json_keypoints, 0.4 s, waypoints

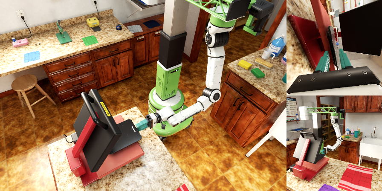R 431 -622 1010, 0 -100 -2, 0 -2 100, 34. Camera 1006 -915 2006, -59 34 -74, 50 87 0
{"arm": {"points": [430.6, -501.9, 1012.6, 430.5, -621.3, 983.1, 430.5, -622.4, 1037.1]}}

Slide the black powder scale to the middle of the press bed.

{"arm": {"points": [431.2, -502.7, 1034.4, 431.0, -622.1, 1005.2, 431.0, -623.1, 1059.2]}}
